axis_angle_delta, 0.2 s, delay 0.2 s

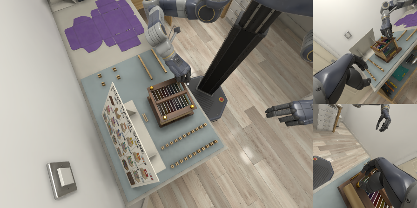R 317 -197 189, 2 13 -99, 16 98 13, 25, tips 15 27 124, 24 67 126, 6 67 125, -10 40 66, -21 39 59. L 348 187 284, 13 -28 -95, -54 78 -31, 30, tips 14 -24 125, 23 -69 125, 6 -69 125, -10 -40 66, -21 -40 59. Base. Camera 684 -125 813, -28 -17 -94, -48 88 -1

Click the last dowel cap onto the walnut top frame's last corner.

right position: 0.0 0.1 -0.7; rotation: 0.34 0.38 -0.86 0.1; gripper: 2.6; thumb: 0.0 -0.1 0.0; index: 0.0 0.0 0.0; middle: 0.0 0.0 0.0; ring: 0.0 0.0 0.0; little: 0.0 0.0 -0.1
left gripper: 3.0; thumb: 0.0 0.1 0.0; index: 0.0 0.1 0.0; middle: 0.0 0.0 0.0; little: 0.0 0.0 0.0
base: 0.0 0.0 0.0
